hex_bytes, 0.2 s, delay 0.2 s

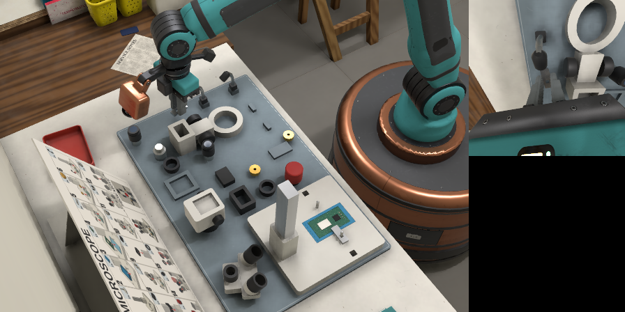R -154 1132 983, -4 100 -3, 67 0 -74, 15. Camera 1183, -1 80 59, 100 2 0

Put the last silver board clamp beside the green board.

81089D6B77EF8148E6FFF
